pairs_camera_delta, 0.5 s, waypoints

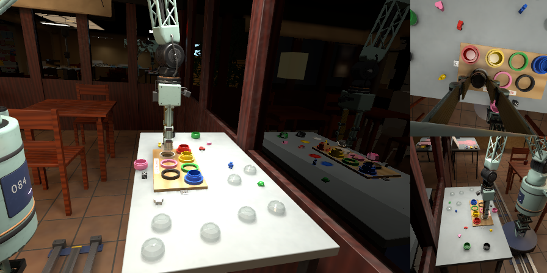R -155 22 936, -7 94 32, 22 33 -92, 49. Base. Camera 385, 7 -95 -31

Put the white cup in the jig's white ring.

position x=+1 y=+10 z=+0 rotation rx=-0.4 ry=+0.1 rz=-0.4 grip=-4
